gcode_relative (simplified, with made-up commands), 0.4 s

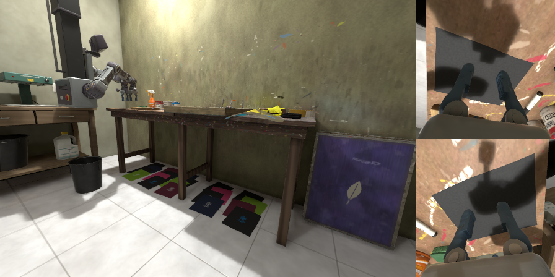R 442 -73 811, 0 0 -100, -99 10 0, 36. L 443 67 811, 0 0 -100, 100 9 0, 36. Base. Camera -572 -1565 770, 84 50 -20, 52 -85 3

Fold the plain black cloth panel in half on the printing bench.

T1 G91 G1 X5.5 Y2.4 Z-0.1 A0.3 B0.0 C2.9 S35.6
T2 G91 G1 X4.4 Y-2.0 Z0.2 A-0.3 B0.0 C-2.5 S35.6
